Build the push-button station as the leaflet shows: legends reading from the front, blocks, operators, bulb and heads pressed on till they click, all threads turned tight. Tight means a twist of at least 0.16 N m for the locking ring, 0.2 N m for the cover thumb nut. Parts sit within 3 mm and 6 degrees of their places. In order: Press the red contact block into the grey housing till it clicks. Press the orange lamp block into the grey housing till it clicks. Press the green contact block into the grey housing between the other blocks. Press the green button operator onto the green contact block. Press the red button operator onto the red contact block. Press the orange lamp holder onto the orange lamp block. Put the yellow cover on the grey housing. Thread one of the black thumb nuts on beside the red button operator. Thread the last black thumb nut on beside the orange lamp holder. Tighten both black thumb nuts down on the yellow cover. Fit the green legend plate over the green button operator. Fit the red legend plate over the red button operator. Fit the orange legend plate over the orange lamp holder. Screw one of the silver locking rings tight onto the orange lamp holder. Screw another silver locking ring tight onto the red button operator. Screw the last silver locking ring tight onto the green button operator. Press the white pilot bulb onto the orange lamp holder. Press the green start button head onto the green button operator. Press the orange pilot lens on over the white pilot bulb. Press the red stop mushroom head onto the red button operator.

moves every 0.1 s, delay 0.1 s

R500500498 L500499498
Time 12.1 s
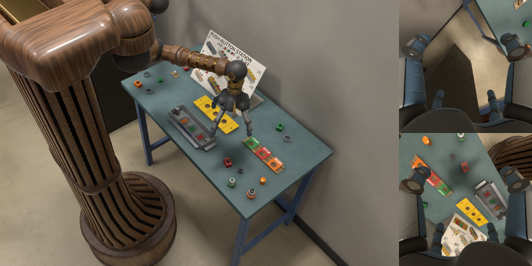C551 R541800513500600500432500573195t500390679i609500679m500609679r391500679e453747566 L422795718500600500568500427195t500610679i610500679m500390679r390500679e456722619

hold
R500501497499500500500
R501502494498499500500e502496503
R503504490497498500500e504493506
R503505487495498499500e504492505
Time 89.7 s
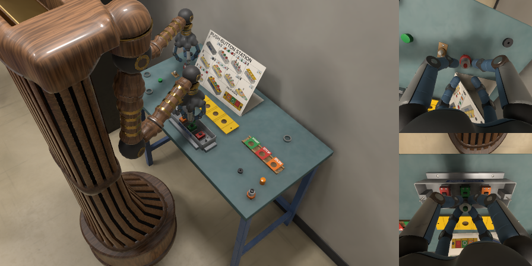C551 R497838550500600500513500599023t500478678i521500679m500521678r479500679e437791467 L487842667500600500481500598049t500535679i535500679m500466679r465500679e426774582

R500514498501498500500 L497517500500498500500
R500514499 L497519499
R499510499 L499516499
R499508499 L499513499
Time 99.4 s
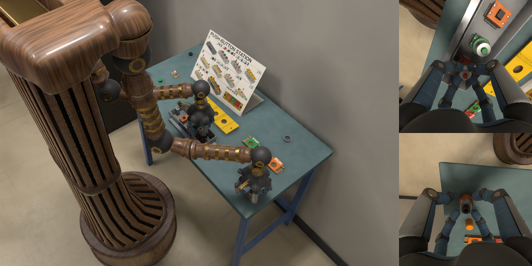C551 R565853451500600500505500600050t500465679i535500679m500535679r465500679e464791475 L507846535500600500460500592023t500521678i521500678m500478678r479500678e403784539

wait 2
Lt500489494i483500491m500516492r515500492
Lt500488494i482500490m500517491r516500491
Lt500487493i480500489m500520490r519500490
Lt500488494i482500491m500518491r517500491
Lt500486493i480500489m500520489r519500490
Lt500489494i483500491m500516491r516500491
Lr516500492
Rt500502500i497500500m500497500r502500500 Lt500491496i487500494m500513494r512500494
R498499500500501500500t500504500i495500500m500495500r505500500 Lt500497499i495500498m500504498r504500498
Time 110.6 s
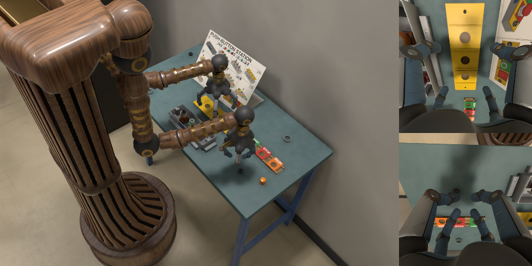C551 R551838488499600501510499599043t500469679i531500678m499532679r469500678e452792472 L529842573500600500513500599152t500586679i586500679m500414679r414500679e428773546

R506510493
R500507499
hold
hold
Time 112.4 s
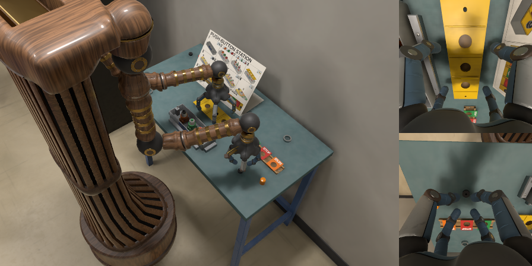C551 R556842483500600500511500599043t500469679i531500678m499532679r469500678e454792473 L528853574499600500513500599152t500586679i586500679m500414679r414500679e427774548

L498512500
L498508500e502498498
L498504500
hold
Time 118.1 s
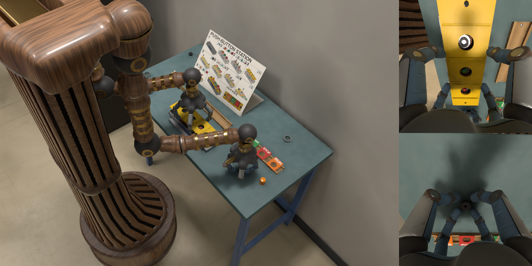C551 R555859483500600500511500599043t500469679i531500678m499532679r469500678e452792472 L497841549500600500512500599126t500575679i571499679m502429679r428502679e394788549

L498504500r520488497
L499504500
L499504499
L498505499
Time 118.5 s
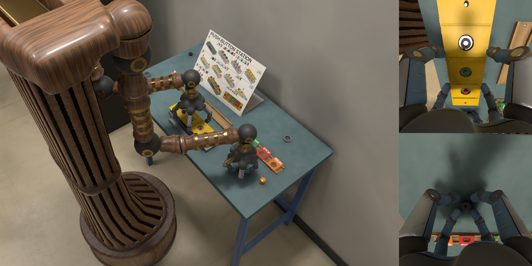C551 R555859483500600500511500599043t500469679i531500678m499532679r469500678e452792472 L497843549500600500512500599126t500575679i571499679m502429679r428502679e393788550

L498505500
L499504500
L499504500r520487497
L499504500
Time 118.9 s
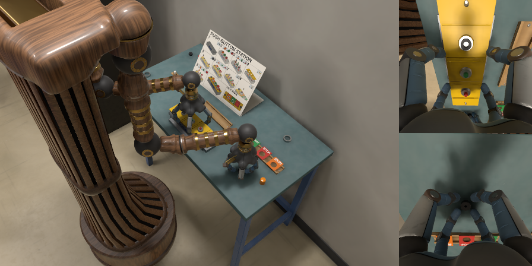C551 R555859483500600500511500599043t500469679i531500678m499532679r469500678e452792472 L497846549500600500512500599126t500575679i571499679m502429679r428502679e393789550

L498504500
L498504500
L498503500
hold
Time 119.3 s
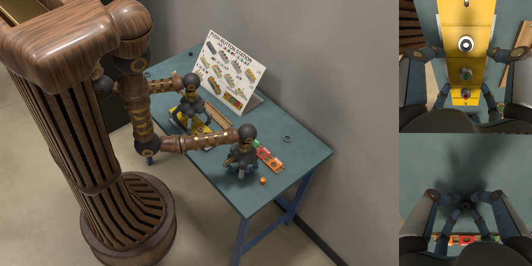C551 R555859483500600500511500599043t500469679i531500678m499532679r469500678e452792472 L497848548500600500512500599126t500575679i571499679m502429679r428502679e393789551

hold
L499499500
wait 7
L498500500t501489499i483509498m490516498r518490498
L498501500500501500500t500495500i493504500m496507500r507496500
Lt500501500i501500500m500499500r499500500
L498501500500500500500t500501500
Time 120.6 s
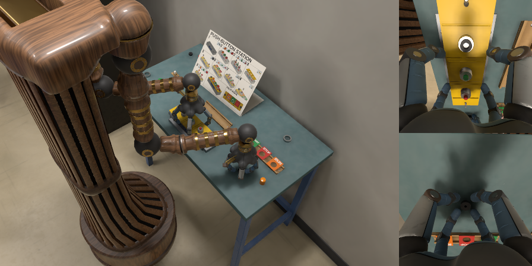C551 R555859483500600500511500599043t500469679i531500678m499532679r469500678e452792472 L497848548500600500512500599126t500575679i571499679m502429679r428502679e393789551

Lt500502500i502501500m500498500r498499500
L499500500t500502500i502501500m499498500r498499500
L499494500t500504500i505501500m499495500r495498500
L498487502t500510500i513502500m498486500r488497500
L498481510500499500500m498488500
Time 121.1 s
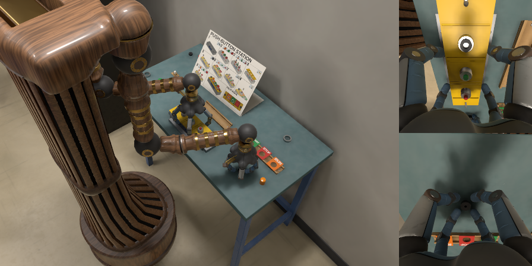C551 R555859483500600500511500599043t500469679i531500678m499532679r469500678e452792472 L497848548500600500512500599133t500578679i574498679m502426679r424502679e393789550

L498478520t500504500i508501500m499493500r494499500
L498481535i502500500
L498486548t500498500
L497491555
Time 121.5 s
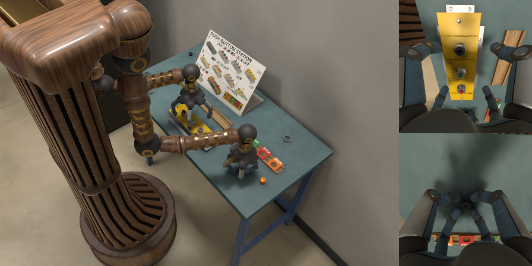C551 R555859483500600500511500599043t500469679i531500678m499532679r469500678e452792472 L496839558500600500511500599151t500586679i585500679m500415679r415500679e394789552

L497493556
L497494556e512497503
L497494555
L497494554
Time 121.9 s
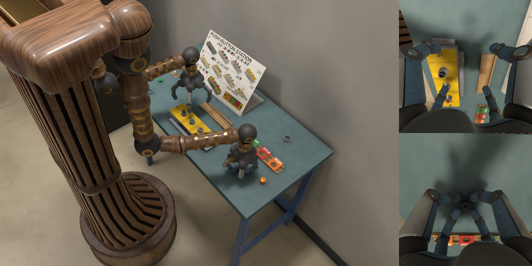C551 R555859484500600500511500599043t500469679i531500678m499532679r469500678e452792472 L496836583500600499511501599150t500585679i585500679m500415679r415500679e398788555

L497494555
L497494556
L497495554
L498498548e521492508
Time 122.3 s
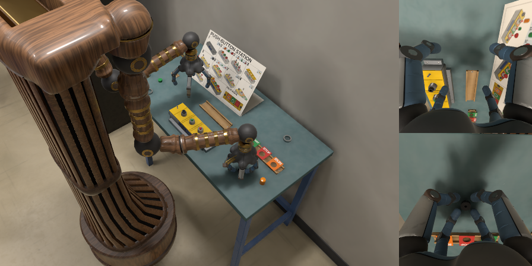C551 R555859483500600500511500599043t500469679i531500678m499532679r469500678e451792472 L495834607500600499512501599150t500585679i585500679m500415679r415500679e406786559

L498502538e518493507
L498507523
L499510509
L499507502
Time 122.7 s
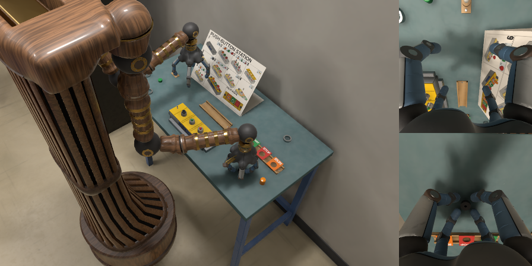C551 R555859484500600500511500599043t500469679i531500678m499532679r469500678e451792472 L494835624500600499511501599150t500585679i585500679m500415679r415500679e413783562

hold
hold
hold
R499499499 L499499498 B500501500
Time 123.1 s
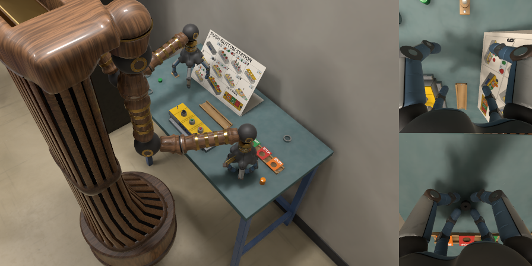C551 R555859483500600500511500599043t500469679i531500678m499532679r469500678e451792472 L494837625500600500511500599150t500585679i585500679m500415679r415500679e412783562

R500499496 L499499495 B502503500
R500499493 L500500493 B504506500
R501499491 L501500491 B505509500
R501499490 L501500490 B506510500
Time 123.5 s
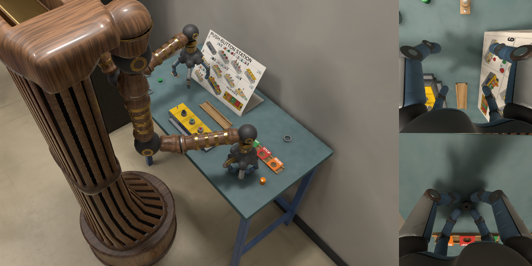C551 R555859483500600500511500599043t500469679i531500678m499532679r469500678e451792473 L494837624500600500511500599150t500585679i585500679m500415679r415500679e411783564

R500498490 L500499490 B506510500
R500499491 L500499491 B505509500
R500499493 L500499492 B504506500
R500499496
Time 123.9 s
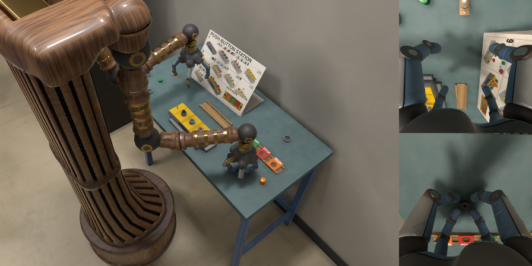C551 R555859484500600500511500599043t500469679i531500678m499532679r469500678e451792478 L494837625500600500511500599150t500585679i585500679m500415679r415500679e409784567

hold
hold
hold
L498500501
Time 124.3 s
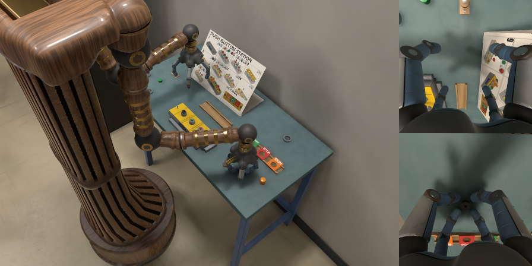C551 R555859483500600500511500599043t500469679i531500678m499532679r469500678e451792479 L494837625500600500511500599150t500585679i585500679m500415679r415500679e408784568

hold
hold
hold
R499499499
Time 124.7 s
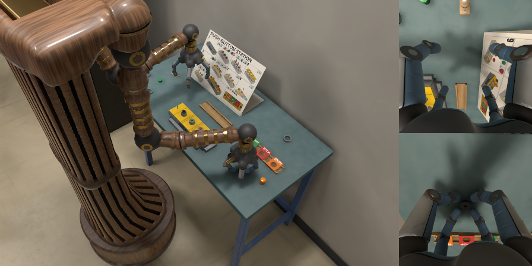C551 R555859484500600500511500599043t500469679i531500678m499532679r469500678e451792479 L494837625500600500511500599150t500585679i585500679m500415679r415500679e409784568

hold
Rt500501500i499500500m501498500r501500500 L498499501t500499500i499500500m500502500r501500500
Rt500504500i496500500m501495500r504500500 L492500510t500493500i493500500m500507500r507500500
R498499501500501500500 L485500522t500489500i488500500m500512500r511500500
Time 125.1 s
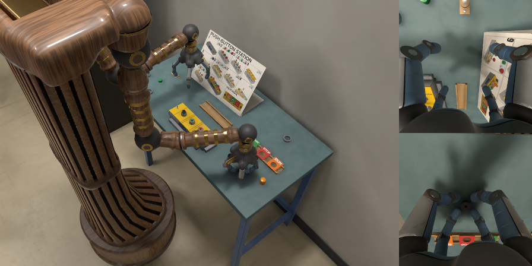C551 R555859483500600500511500599043t500469678i531500678m500531679r469500678e451792479 L494837625500600500511500599149t500584679i585500679m500415679r415500679e409784568

Rt500504500i496500500m500495500r504500500 L477500534500499500500t500490500i488500500m500512500r512500500
R499499500500499500500t500504500i496500500m500495500r504500500 L471499544500496500500t500493500i488500500m500512500r512500500
R499499500t500504500i496500500m500495500r504500500 L470500550500492499500t500496500i488500500m500512500r512500500e505498513
R499499500500501500500t500504500i496500500m500495500r504500500 L473500552500487499500t500496500i488500500m500512500r512500500e512495513
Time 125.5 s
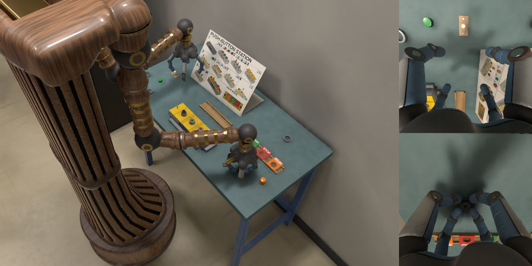C551 R555859484500600500511500599032t500474679i526500679m500526679r474500679e451792479 L485837639500600500509500600125t500573679i572500679m500428679r427500679e407785573

Rt500504500i495500500m500495500r504500500 L480500553501484500500t500493500i488500500m500512500r512500500e521490516
R499499500500500500500t500504500i495500500m500494500r504500500 L487501556501482501500t500488500i488500500m500512500r512500500
Rt500504500i495500500m500494499r505500500 L498501556501481500500t500488500i488500500m500512500r512500500
Rt500499500i495500500m500499499r505500500 L508501556501481500500t500488500i488500500m500512500r513500500
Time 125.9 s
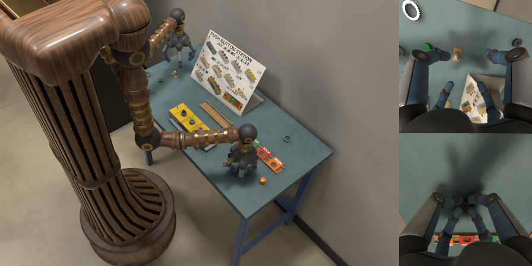C551 R555859484499600500511500599022t500479679i521500679m500521680r478500679e451792479 L476838663500600499486501599103t500565679i558500679m500442679r441500679e415781580

R499494500t500502499i497500499m500496498r503500499 L519501554501482500500t500488500i488500500m500512500r513500500
R498488500500499499500t500507496i491500494m499489494r509500494 L526501551502483500500t500488500i487500500m500512500r513500500e540464541
R498479500500493499500t500512494i485501491m499482491r515500491 L527501546503488500500t500488500i487500500m500512500r513500500e532463541
R496472502500484500500t500513494i483501490m499481490r517500490 L524501539502493499500t500488500i487500500m500512500r512500500e522466541
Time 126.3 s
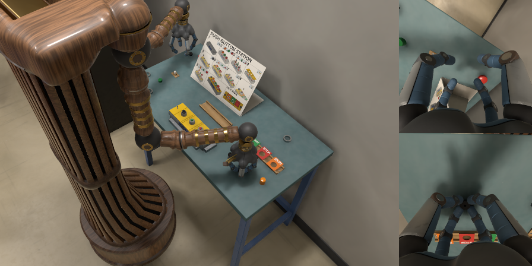C551 R555856484500600500511500599020t500479679i519499679m500519679r479500679e451792479 L483839687500600498459502591073t500549679i544500679m500456679r457500679e433767597

R488470510500474500500t500512494 L517503528502496499500t500488500i494500500m500506500r506500500
R479472520500465500500m500482490 L510506516t500489500i495500500m500505500r505500500
R473479526500459501500i484500491 L504504506t500497499i493500498m500506498r507500498
R471487528500457501500 Lt500499500i498500500m500502500r502500500
